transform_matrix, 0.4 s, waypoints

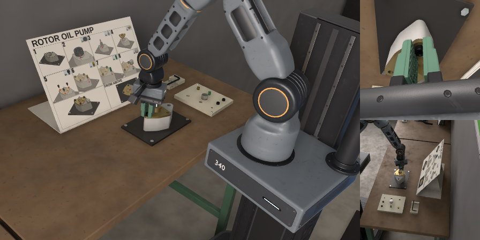R 158 -387 78, 0 -1 -100, 55 -83 1, 12. Base. Camera 832 405 737, -61 -58 -55, -74 66 11
matrix: 0.834 0.552 0.002 0.158 0.552 -0.834 -0.007 -0.387 -0.002 0.007 -1.000 0.078; gripper: 0.012
base: 0.000 0.000 0.000

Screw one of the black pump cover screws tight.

matrix: 0.944 -0.329 0.004 0.159 -0.329 -0.944 -0.006 -0.387 0.006 0.004 -1.000 0.078; gripper: 0.000
base: 0.000 0.000 0.001
